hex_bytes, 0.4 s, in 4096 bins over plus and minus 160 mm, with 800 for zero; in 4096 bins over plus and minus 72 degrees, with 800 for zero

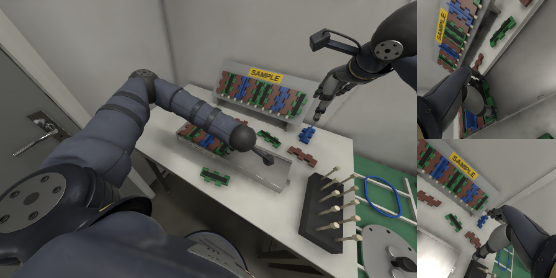R 319 249 340, 0 100 0, 48 0 88, 96, tips 15 -12 123, 21 106 124, 4 106 125, -13 107 122, -28 104 102. L 96 467 359, -31 93 20, -53 0 -85, 44, tips 14 -5 124, 15 -83 125, 6 -45 63, -10 -43 56, -22 -42 51. Base. Head 29 50. Camera 522, 0 76 65, 100 0 0

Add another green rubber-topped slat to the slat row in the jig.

80080080080080080000080080080080080080080080080080080080080080080080080080080080080073480283F7FF7FD79080080081384E80381882E7F9807823800800800800800
